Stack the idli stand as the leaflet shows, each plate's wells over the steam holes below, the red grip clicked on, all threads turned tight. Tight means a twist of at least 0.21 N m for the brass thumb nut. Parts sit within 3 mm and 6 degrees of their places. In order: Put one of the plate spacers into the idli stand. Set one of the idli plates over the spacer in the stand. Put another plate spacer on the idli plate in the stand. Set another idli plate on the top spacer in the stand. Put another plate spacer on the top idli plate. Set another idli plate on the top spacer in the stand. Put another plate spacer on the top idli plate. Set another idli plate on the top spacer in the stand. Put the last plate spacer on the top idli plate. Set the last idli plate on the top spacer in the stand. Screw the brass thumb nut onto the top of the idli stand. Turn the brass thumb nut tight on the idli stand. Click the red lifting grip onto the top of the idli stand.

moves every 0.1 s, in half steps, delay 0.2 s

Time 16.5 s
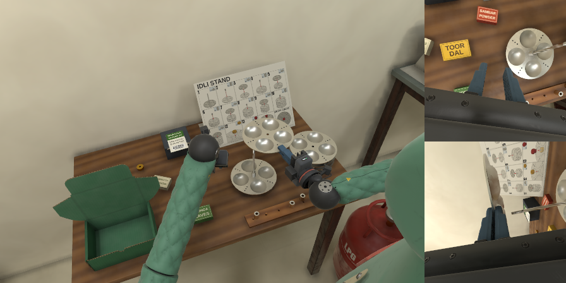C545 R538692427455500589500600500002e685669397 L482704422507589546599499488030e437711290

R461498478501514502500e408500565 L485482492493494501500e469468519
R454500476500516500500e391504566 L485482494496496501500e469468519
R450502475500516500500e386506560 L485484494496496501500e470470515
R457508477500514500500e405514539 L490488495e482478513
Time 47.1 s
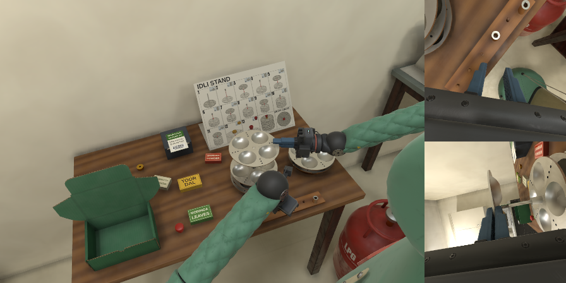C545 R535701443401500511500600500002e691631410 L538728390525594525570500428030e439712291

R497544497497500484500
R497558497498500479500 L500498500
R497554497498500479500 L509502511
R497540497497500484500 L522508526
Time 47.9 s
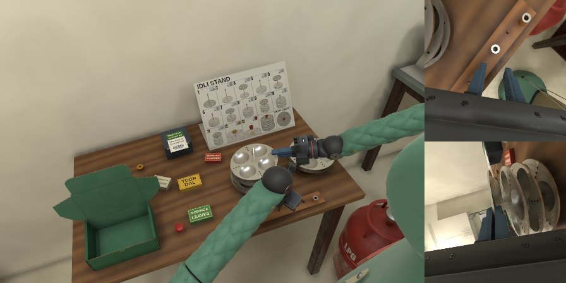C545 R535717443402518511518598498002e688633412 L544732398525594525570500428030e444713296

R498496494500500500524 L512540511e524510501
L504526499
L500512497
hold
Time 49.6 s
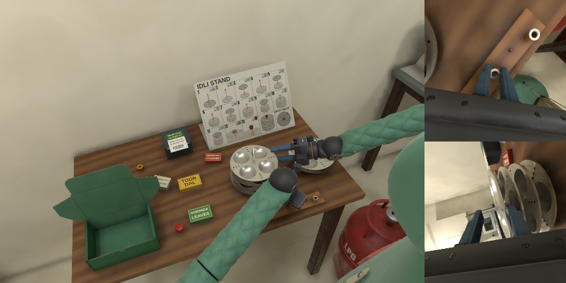C545 R535718443402519510519598498043e688634412 L550742404526593525570500428016e451715300

R522496495501502502500 L500468500
R539496493 L488442510500496500500
R549496490 L477426522500492500500
R542496491 L464414535500488500500e497476539
R532498491502500499479 L455412546501486502500
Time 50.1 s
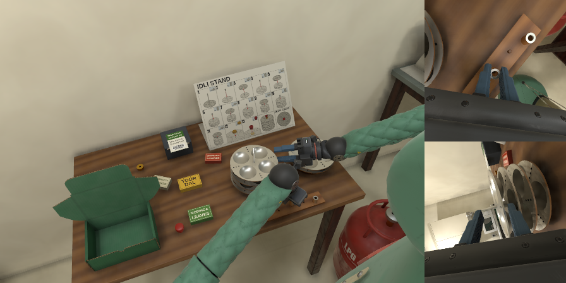C545 R539718443402518511518598498043e691632410 L549736406525593525570500429016e451713302

R526498494502504499500 L452414549500486500500
R535500492500512500500 L450414550500486500500
R558504485499524498500e532486473 L447414552500486500500
R580506480499534498500 L449414554501486502500
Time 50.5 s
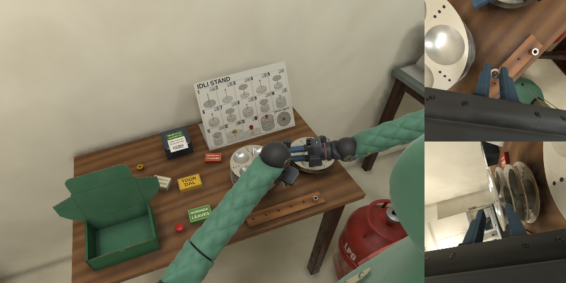C545 R547718442403519512519598499024e695629407 L541719414523593527577500436016e448707310

R591504478500538500500 L450418553501488502500e499462548
R594508475500538500500 L447422552500488500500
R594508478500538500500 L443438556500486500500
R594510478500540500500 L444458558500486500500
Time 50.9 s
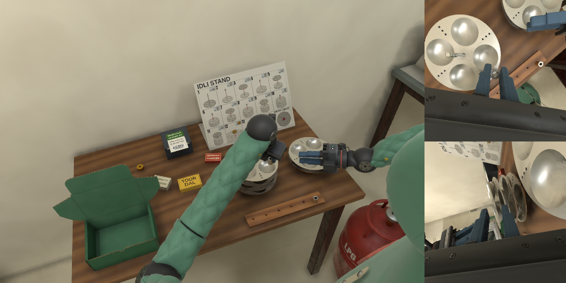C545 R562720439408519533518598494022e705624399 L530701426520593530583500444016e446699319

R595510479499540498500 L457488542
R591508478499536498500 L475510524503496500500
R571504482502528499500 L491514505
R548502486502520499500
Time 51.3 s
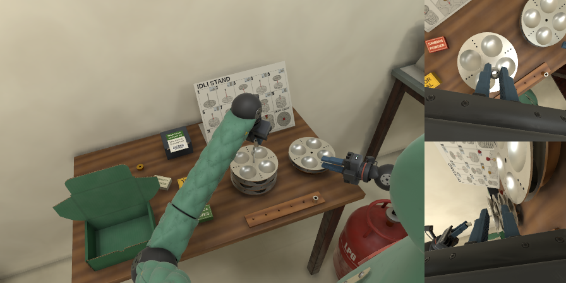C545 R583722435421520558516598488022e711618392 L519693438518594530587499451016e444692325

R520498493
L499498498
hold
hold
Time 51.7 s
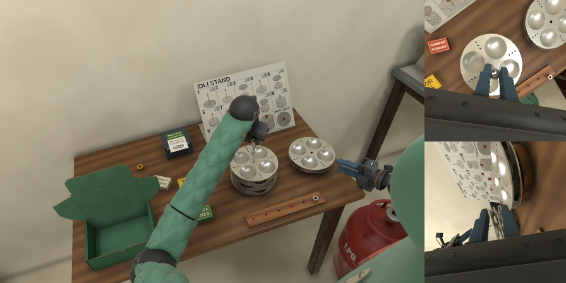C545 R594723432430521569515598486022e713616390 L518695439517593532587500451016e443693324

hold
hold
L500494494
hold
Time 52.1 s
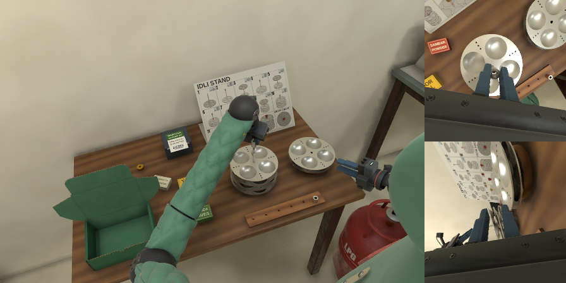C545 R594723432430521569515598486022e713616390 L518695439517593532587500451016e443693325

hold
hold
L500498497
L499502498
L499506498
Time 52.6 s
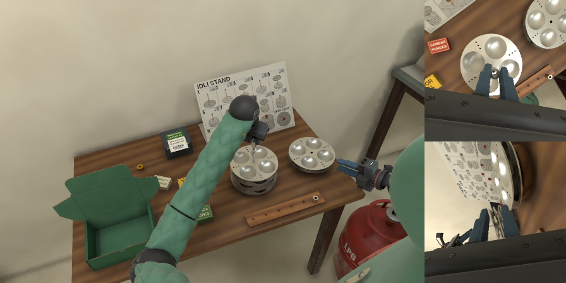C545 R594723432430521569515598486022e713616390 L518695439517593532587500451016e443693325

L499508496
L499508496e513506502
L500506497
L500504497
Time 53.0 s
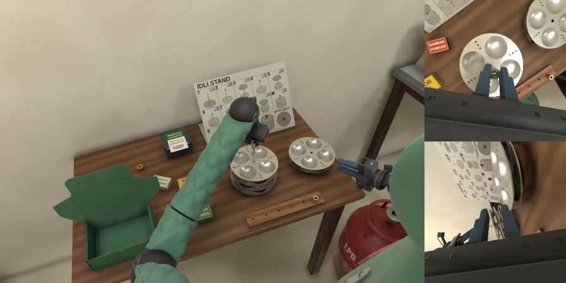C545 R594723432430521569515598486022e713616390 L518697439517593532587500451016e443693324

hold
hold
hold
R497508500504500505500 L499510498
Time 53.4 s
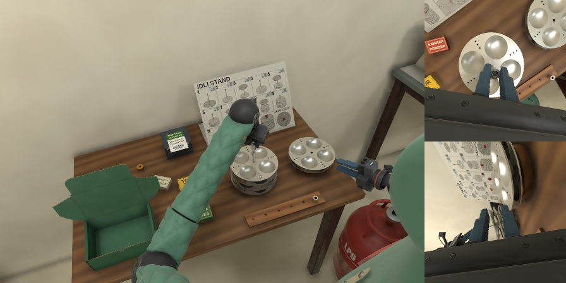C545 R594723432430521569515598486022e713616390 L518698439517593532587500451016e444694323

R493520504508500509500 L499526498
R488536508512500514500 L500552497
R485544513514500517500 L500566497
R482536516512500511500 L500566497e515522484
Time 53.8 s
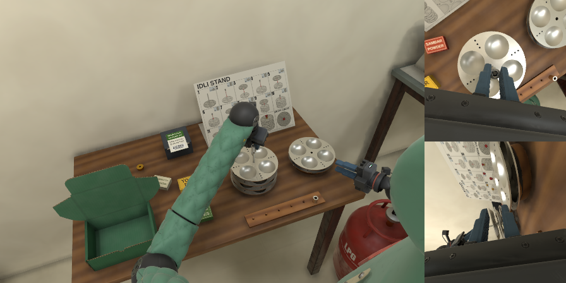C545 R593726433429515569511599489022e712619391 L518702439517593532587500451016e444695322

R479516518508500506500 L497550497
R477504519 L499532496
R476500518 L499520496500498500514
R479496518 L500508497
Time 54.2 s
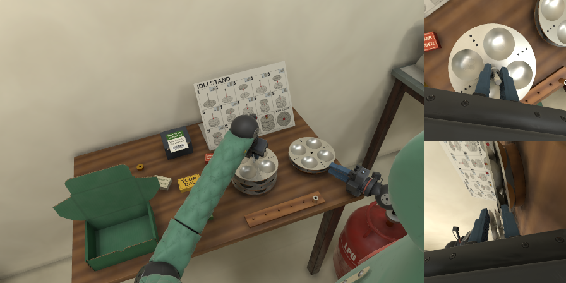C545 R589733437428505570503600497022e706630395 L518715439517593531587500451016e445699318

R483498514 L500500497500500500500
R491498508
hold
hold
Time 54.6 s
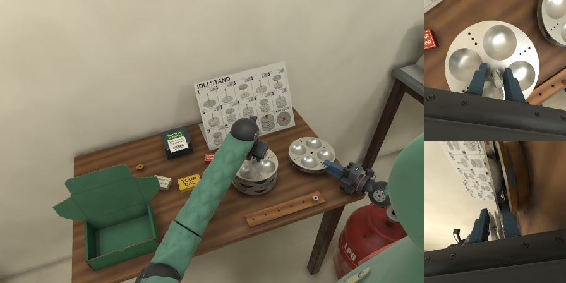C545 R585733441428505570503600497022e704633397 L518717439517593531588500452030e446700317

R499496496500500500477
hold
hold
hold
hold
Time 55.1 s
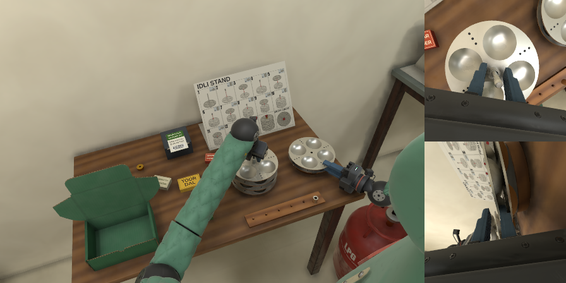C545 R585733441429505570503600496005e704633397 L518717439517593531588500452030e446700317

hold
L495494488
R500494497 L488490476502500499500
R500480497501500502500 L476482460
